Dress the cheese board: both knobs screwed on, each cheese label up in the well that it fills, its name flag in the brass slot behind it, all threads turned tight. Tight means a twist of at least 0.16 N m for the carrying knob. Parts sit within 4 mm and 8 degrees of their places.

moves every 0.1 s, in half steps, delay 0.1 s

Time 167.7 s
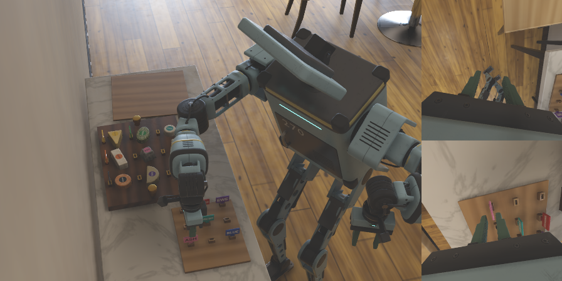C543 R489843513500600500478500598019e488790590 L612819484500600500401500515048e688780492

hold
R498514499
R498526499
R498530499
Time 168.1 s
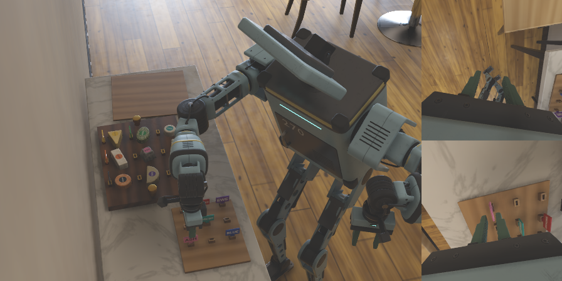C543 R488846513500600500479500598019e488792590 L613819484500600500401500515048e688780492

R500526500
R500526500
R500524500
R500520500
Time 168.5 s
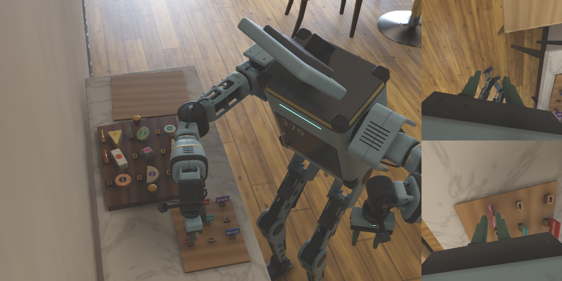C543 R488851513500600500479500598019e489794590 L612819484500600500401500515048e688780492

R500516500
hold
hold
R500500500500500500481
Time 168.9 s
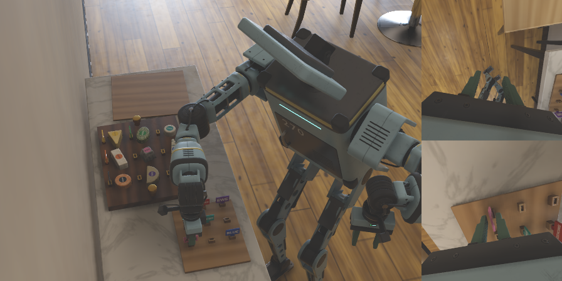C543 R488853513500600500479500598019e489795590 L612819484500600500401500515048e688780492

hold
hold
hold
hold
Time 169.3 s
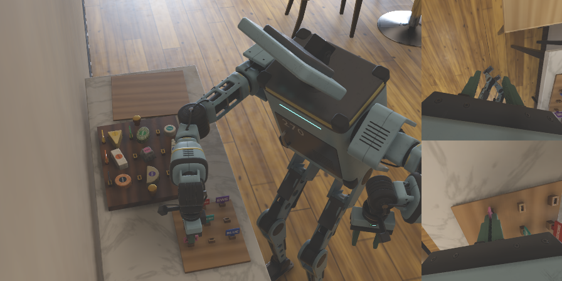C543 R488853513500600500479500598003e489795590 L612819484500600500401500515048e688780492

hold
R500458500
R498418506500502500500
R481406531500514500500
R463426563500530500500
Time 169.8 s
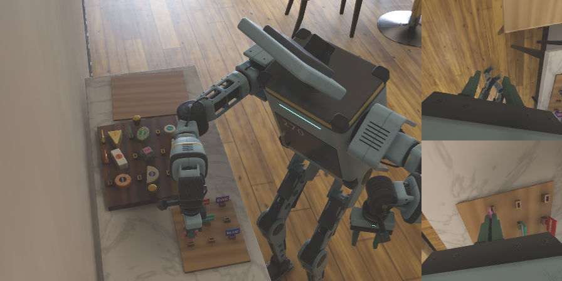C543 R488845513500600500479500598003e488791590 L612819484500600500401500515048e688780492

R446456588501542498500
R438484605501548498500e434492599
R436500610501550498500
R436500610500552500500
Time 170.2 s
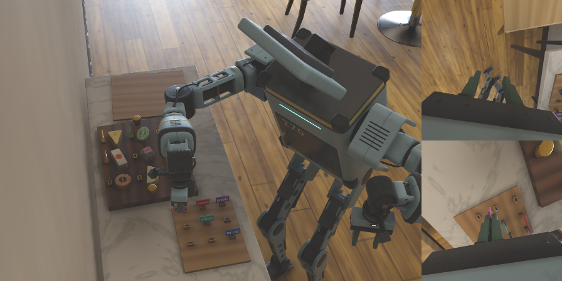C543 R476834533500600499511501599003e472787613 L612819484500600500401500515048e688780492

R436502608500552500500
R436502608501552498500
R436502608501552498500
R436500608503550499500
